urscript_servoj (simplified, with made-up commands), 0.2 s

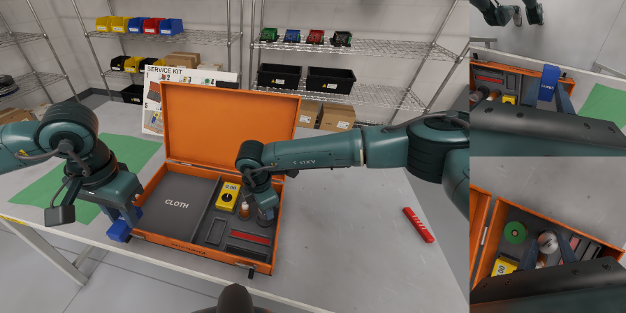R joints 87 16 -111 87 -101 80 -36, 477 -85 66, 9 -24 -97, -94 -35 0, 39. L joints 77 60 -75 127 -93 97 -129, 359 220 194, 1 -1 -100, 27 96 -1, 29. Torso joints 443. Base. Head 0 40. Camera 114 0 560, 77 0 -64, 0 -100 0
right: servoj([1.5266, 0.2710, -1.9339, 1.5170, -1.7598, 1.4030, -0.6240])
right: rq_move(166)
left: servoj([1.3522, 1.0427, -1.3071, 2.2190, -1.6174, 1.6846, -2.2561])
left: rq_move(187)
set_torso([0.443])
set_base([0.000, 0.000, 0.0000])
set_head([0.0017, 0.6992])

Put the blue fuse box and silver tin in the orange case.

right: servoj([1.4942, 0.2638, -1.9506, 1.4967, -1.7858, 1.3754, -0.6211])
right: rq_move(175)
left: rq_move(196)
set_base([0.000, 0.000, -0.0001])
set_head([-0.0001, 0.6992])
